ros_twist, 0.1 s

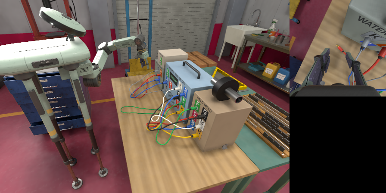R 703 2 989, 25 5 -97, 20 -98 0, 48. Base. Camera 33 -1096 1549, 42 70 -57, 86 -52 0

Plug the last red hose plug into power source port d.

twist: {linear: {x: 0.005, y: -0.017, z: -0.191}, angular: {x: 0.04, y: -0.06, z: 0.29}}
gripper: {position: 0.048}
cmd_vel: {linear: {x: 0.000, y: 0.000}, angular: {z: 0.00}}
